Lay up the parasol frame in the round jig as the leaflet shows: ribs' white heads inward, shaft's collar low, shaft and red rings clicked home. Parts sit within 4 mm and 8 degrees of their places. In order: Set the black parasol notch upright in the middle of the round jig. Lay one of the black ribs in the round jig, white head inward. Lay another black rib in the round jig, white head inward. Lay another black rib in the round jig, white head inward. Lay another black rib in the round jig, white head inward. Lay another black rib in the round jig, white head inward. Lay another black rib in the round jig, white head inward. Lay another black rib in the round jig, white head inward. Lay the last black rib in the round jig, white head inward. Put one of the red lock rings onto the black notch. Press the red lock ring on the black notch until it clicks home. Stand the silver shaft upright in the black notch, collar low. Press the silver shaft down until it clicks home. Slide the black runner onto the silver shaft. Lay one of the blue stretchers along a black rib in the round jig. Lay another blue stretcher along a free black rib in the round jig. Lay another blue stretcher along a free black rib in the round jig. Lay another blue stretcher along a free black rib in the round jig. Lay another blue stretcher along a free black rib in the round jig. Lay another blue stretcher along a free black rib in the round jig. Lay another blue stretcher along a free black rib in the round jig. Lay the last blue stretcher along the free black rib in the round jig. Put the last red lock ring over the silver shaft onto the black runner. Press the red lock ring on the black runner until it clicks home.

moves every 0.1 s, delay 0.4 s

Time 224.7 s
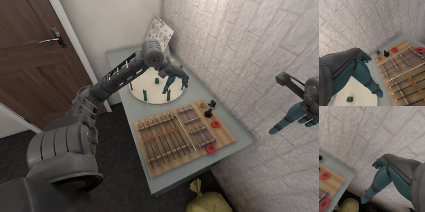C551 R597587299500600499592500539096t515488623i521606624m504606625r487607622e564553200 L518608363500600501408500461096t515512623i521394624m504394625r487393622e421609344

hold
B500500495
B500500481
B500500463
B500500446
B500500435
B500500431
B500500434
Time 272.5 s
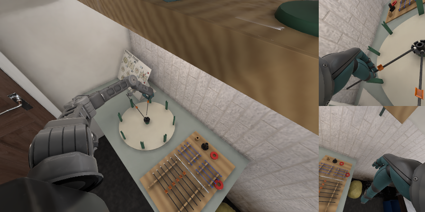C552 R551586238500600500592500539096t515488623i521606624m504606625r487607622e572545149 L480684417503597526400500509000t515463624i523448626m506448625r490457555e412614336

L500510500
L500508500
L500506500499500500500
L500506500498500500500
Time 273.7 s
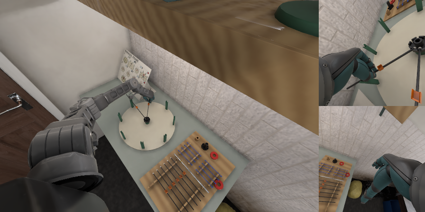C552 R551586238500600500592500539096t515488623i521606624m504606625r487607622e572545149 L481691417503597523400500509000t515463624i523448626m506448625r490457555e417617336

Lt500501500i500499500m500499500
L500500500t500503500i500497500m500497500
L500495500t500505500i499495500m500495500
L500489500t500511500i500487500m500488500r500502505
L500476500t500506500i500489500m500490500r500503506
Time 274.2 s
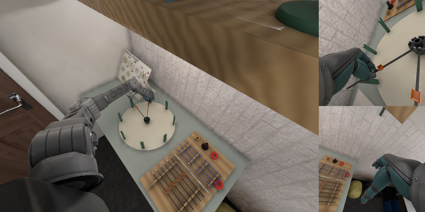C552 R551586238500600500592500539096t515488623i521606624m504606625r487607622e572545149 L481691417503597523400500509001t515463624i524448626m506447625r490457555e417617336

L499463501r500503507
L500451501i500498500r500501506
L500448501499500500500
L500457500t500499500r500499503e487481503
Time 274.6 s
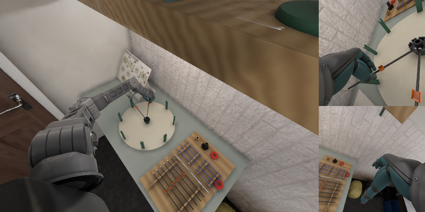C552 R551586238500600500592500539096t515488623i521606624m504606625r487607622e572545149 L481688416503597523400500509017t515471625i523439626m506439625r490459558e415615336

L500470500
L500485499
hold
hold
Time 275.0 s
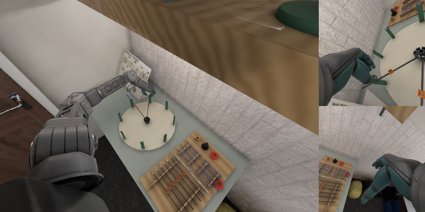C552 R551586238500600500592500539096t515488623i521606624m504606625r487607622e572545149 L481669417502597523400500509022t515472624i523435625m506435625r490460565e408608337

hold
hold
hold
hold
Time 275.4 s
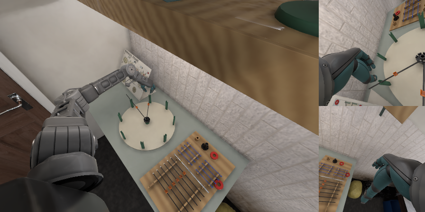C552 R551586238500600500592500539096t515488623i521606624m504606625r487607622e572545149 L480664416502597523400500509021t515471624i523435625m506435625r490460566e407606337

L499501500
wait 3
L495500496
L489500490
L479501480
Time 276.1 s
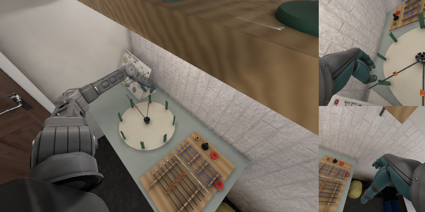C552 R551586238500600500592500539096t515488623i521606624m504606625r487607622e572545149 L480664416502597523400500509021t515471624i523435625m506435625r490460566e407606337

L472501474
L467501471
L467500472
L474500478
L483500485e486500483
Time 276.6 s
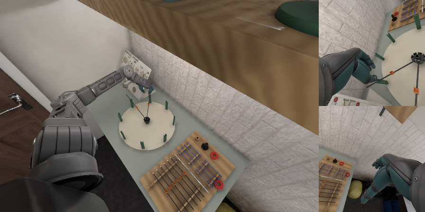C552 R551586238500600500592500539096t515488623i521606624m504606625r487607622e572545149 L475664411502597523400500509021t515471624i523435625m506435625r490460566e400609330

L492500493
hold
hold
hold
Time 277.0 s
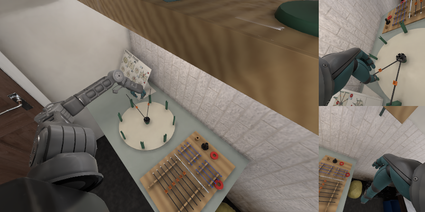C552 R551586238500600500592500539096t515488623i521606624m504606625r487607622e572545149 L462664401502597524400500509021t515471624i523435625m506435625r490460566e391611319

L501500500
L502501500
L505503500500499501500
L508506500500498502500
L512508500501497503500
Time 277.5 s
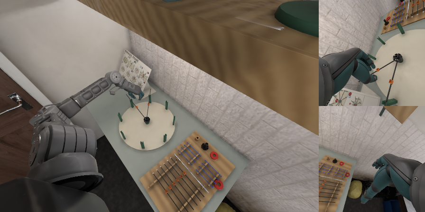C552 R551586238500600500592500539096t515488623i521606624m504606625r487607622e572545149 L461664400502597523400500509021t515471624i523435625m506435625r490460566e391611319

L515511499502497503500e506504504
L519512499502497503500e508506505
L523513499503496504500e510506506
L526513500504496504500
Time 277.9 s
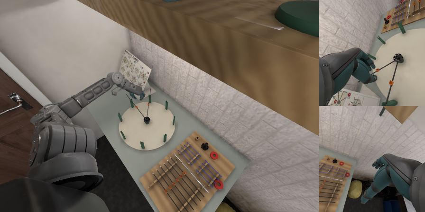C552 R551586238500600500592500539096t515488623i521606624m504606625r487607622e572545149 L464666400499597524400497507021t515471624i523435625m506435625r490460566e392611320

L530512499505496503500
L534512497506496502500
L539511496508496501500
L543509494509497499500e514504511
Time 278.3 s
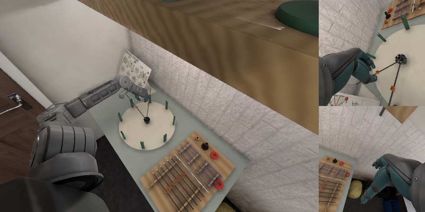C552 R551585238500600500592500539096t515488623i521606624m504606625r487607622e572545149 L473671400493596527400492501021t515471624i523435625m506435625r490460566e395613323

L547506492510498497500e515503511
L550502488511500495500e515501512
L554499484511502493500e516500512
L557497478510504490500e516500513
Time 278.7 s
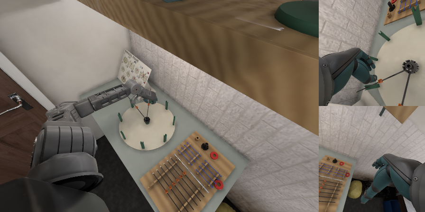C552 R551586238500600499592500539096t515488623i521606624m504606625r487607622e572545149 L488676399489593536401491495021t515471624i523435625m506435625r490460566e401614327

L560495471509507488500e517499513
L560495461507509486500e517499512
L559497450504512484500e517501509
L557501438500515483500e517505506
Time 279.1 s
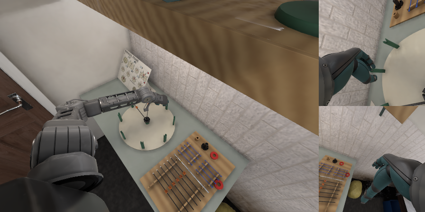C552 R551586238500600499592500539096t515488623i521606624m504606625r487607622e572545149 L509676393498587549400501495021t515471624i523435625m506435625r490460566e407615332

L558499426496518481500e519510503
L564488417495523477500e523515501
L567473415495528473500e527517500
L562461417497532472500e530516500
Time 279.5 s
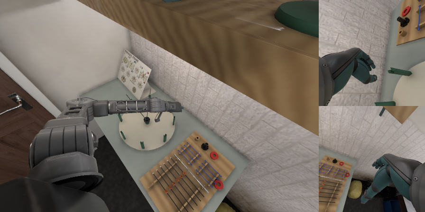C552 R551586238500600499592500539096t515488623i521606624m504606625r487607622e572545149 L534674374524581553403521511021t515471624i523435625m506435625r490460566e414615336

L551455419498535473500e531513500
L538457417500537477500e532511500
L525462414501539481500e534510500
L513469414503541486500e535508500
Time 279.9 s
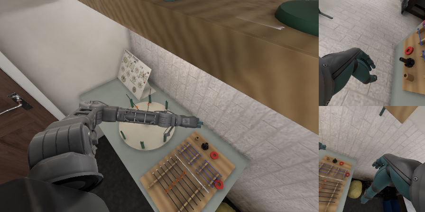C552 R551585238500600499592500539096t515488623i521606624m504606625r487607622e572545149 L561664340566568532426553541021t515471624i523435625m506435625r490460566e425621336

L501478417504542490500e536506501
L491487422507542494500e536503501
L482496430510541498500e536501501
L476503441513540501500e536498500
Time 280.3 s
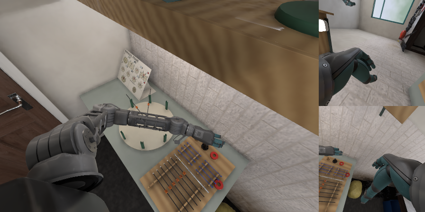C552 R551586238500600499592500539096t515488623i521606624m504606625r487607622e572545149 L573648304588546491472566569021t515471624i523435625m506435625r490460566e438626336

L473511453516538504500e536496500
L471516466518535507500e535494500
L471519478521532509500e533493500
L472520489522529510500e532491500
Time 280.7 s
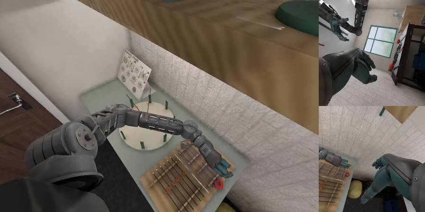C552 R551585238500600499592500539096t515488623i521606624m504606625r487607622e572545149 L566646273573547450518557580021t515471624i523435625m506435625r490460566e452626336

L476520500524526510500e530490500
L479518508525522510500e528489500
L483515514525519509500e525489499
L486512519524516509500e523489499
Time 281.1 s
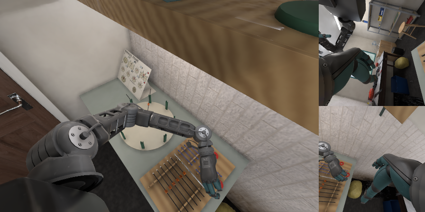C552 R551586238500600499592500539096t515488623i521606624m504606625r487607622e572545149 L553654262541569440550538578021t515471624i523435625m506435625r490460566e464623336

L490509522523514508500e521489499
L492506523522511507500e519490499
L494502521520509506500e516490499
L496501520518506505500e513492499
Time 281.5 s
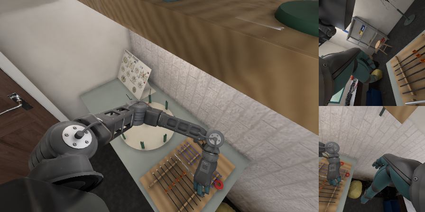C552 R551586238500600500592500539096t515488623i521606624m504606625r487607622e572545149 L544662268517590460567519572021t515471624i523435625m506435625r490460566e474619336

L498499518515505504500
L499499514512504503500
L499498510509503503500
L500499506506501502500
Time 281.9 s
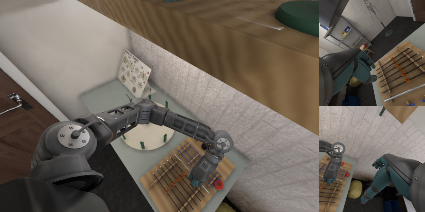C552 R551586238500600500592500539096t515488623i521606624m504606625r487607622e572545149 L541664278505599486575505566021t515471624i523435625m506435625r490460566e481615336

L500500503
L500500501
hold
hold
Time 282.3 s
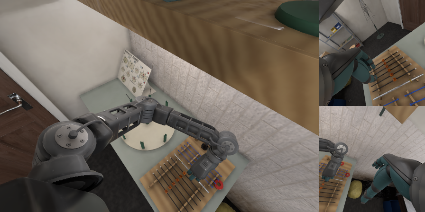C552 R551586238500600500592500539096t515488623i521606624m504606625r487607622e572545149 L541664283501600499578499563021t515471624i523435625m506435625r490460566e484613335

L500506500
L500514500
L500528500
L500540500500501500500
L499551500
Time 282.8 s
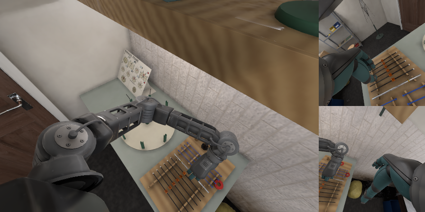C552 R551586238500600500592500539096t515488623i521606624m504606625r487607622e572545149 L541664283501600500577499563021t515471624i523435625m506435625r490460566e484613335

L500554499
L500553500
L500548500
L499536500
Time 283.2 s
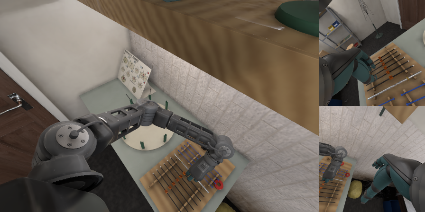C552 R551586238500600500592500539096t515488623i521606624m504606625r487607622e572545149 L541679283501600500578499563021t515471624i523435625m506435625r490460566e484617332

L500523500
L500510500
L500504500
hold
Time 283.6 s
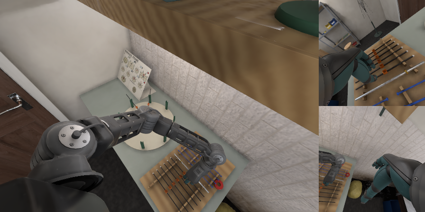C552 R551586238500600499592500539096t515488623i521606624m504606625r487607622e572545149 L541698283501600499578500563021t515471624i523435625m506435625r490460566e485623327

hold
hold
hold
hold
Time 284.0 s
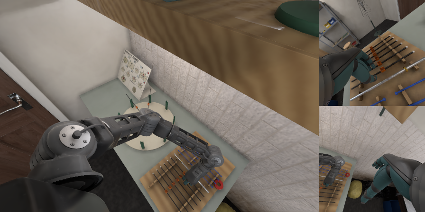C552 R551586238500600500592500539096t515488623i521606624m504606625r487607622e572545149 L541701283501600500578499563021t515471624i523435625m506435625r490460566e485624326

L501506500t500495500i500505500m500505500
L501512499
L500514498t500495500i500506500m500505500
L500511499t500495500i500506500m500505500
L500506500t500495500i500506500m500505500
Lt500495500i500506500m500505500
L500501500t500495500i500506500m500505500
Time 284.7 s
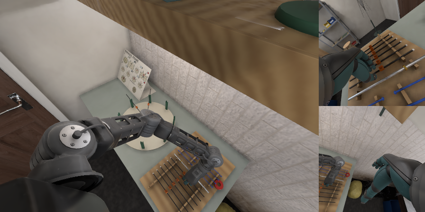C552 R551586238500600500592500539096t515488623i521606624m504606625r487607622e572545149 L541705282501600500578499563012t515467624i523440626m506440625r490460566e486625324

Li500502500m500505500
Lt500497498i499503498m500501499
Lt501492497i499505498m500502498r500500498
Lt501489496i499506497m500504497r500500497
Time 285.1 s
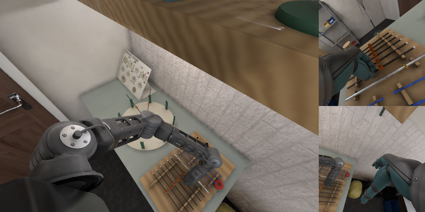C552 R551586238500600500592500539096t515488623i521606624m504606625r487607622e572545149 L541706282501600499578499563002t515462625i524445626m506445626r490460566e486625323

hold
Li498507498r500500497
Lr500500497
Li498507498
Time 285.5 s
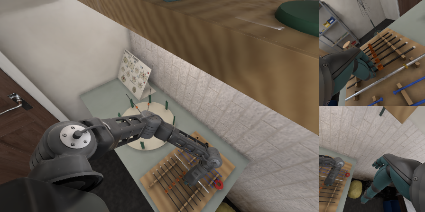C552 R551586238500600500592500539096t515488623i521606624m504606625r487607622e572545149 L541707282501600499578499563000t515461624i524446626m506445625r490460564e486625323

L500497500r500500497
L500493500499500499500
L499489501499499499500
L497486503500497500500m499504498r500499498
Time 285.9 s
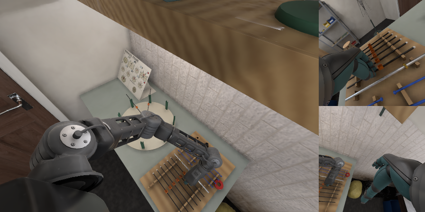C552 R551586238500600500592500539096t515488623i521606624m504606625r487607622e572545149 L541706282501600500578499563000t515461624i524446626m507446625r490460561e486625323

L492480508500492500500
L486473514499485499500
L479471520499477499500t502490497r500499498
L475473523499470499500
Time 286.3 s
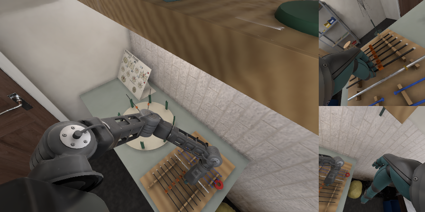C552 R551586238500600500592500539096t515488623i521606624m504606625r487607622e572545149 L541703283502600499577499564000t515461624i524447626m507446625r490459558e484624326

L474477524498467499500
L472480526498466498500
L471483527499466498500
L470485527500466498500
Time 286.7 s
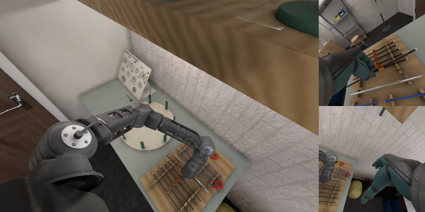C552 R551586238500600500592500539096t515488623i521606624m504606625r487607622e572545149 L534692290504600499555499584000t515461624i524447626m506446625r490458556e469619338

L470487527500466498500
L470488528500466497500
L470489529500466497500
L469490530500466498500
